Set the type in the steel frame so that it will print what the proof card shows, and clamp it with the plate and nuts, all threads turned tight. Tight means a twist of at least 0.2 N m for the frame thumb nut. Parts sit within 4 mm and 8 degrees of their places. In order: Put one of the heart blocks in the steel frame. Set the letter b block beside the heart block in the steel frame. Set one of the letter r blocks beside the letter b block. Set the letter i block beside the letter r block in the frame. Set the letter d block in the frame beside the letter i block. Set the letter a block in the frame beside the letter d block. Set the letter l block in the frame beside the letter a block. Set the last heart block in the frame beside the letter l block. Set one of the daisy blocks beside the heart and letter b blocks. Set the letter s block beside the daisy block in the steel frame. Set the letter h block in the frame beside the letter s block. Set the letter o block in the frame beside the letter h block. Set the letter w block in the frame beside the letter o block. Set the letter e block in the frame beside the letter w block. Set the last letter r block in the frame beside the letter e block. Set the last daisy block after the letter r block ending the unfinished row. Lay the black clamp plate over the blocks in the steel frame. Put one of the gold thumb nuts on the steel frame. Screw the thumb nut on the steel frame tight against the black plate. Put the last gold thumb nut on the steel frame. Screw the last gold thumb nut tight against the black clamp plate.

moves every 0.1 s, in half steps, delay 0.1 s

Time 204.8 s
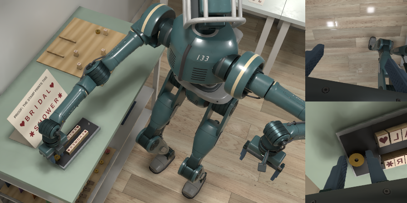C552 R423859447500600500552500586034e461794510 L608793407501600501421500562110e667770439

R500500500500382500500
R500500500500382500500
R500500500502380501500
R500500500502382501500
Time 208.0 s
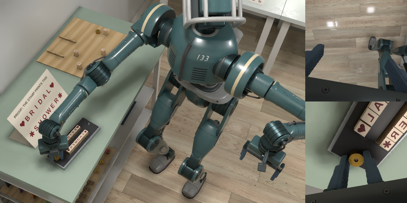C552 R423859446500600500598500518031e462794510 L608793407501600501421500562110e667770439

hold
R501500498500492500500
R500500500501450503500
R500500500502406501500e504502502
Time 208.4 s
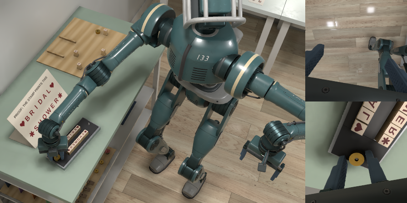C552 R423859446500600500598500520034e462794510 L608793407501600501421500562110e667770439

R499502502502386501500
R503502499502382501500
R500500500502382501500
R500500500500382500500
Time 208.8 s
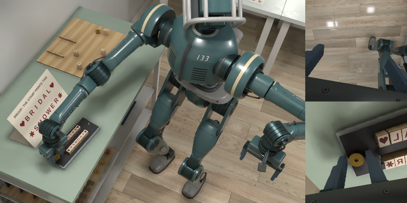C552 R423859446500600500552500586034e461795510 L608793407501600501421500562110e667770439

R500500500500382500500
R500500500502382501500
R500500500502380501500
R500502500502382501500
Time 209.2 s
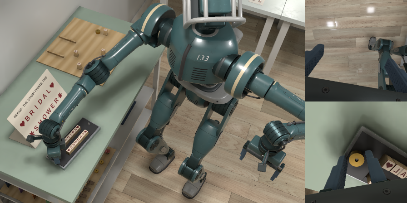C552 R423859446500600500467500594034e460794511 L608793407500600501421500562110e667770439

R499500502502382501500
R500500500502380501500
R500500500500382500500
R500500500500382500500
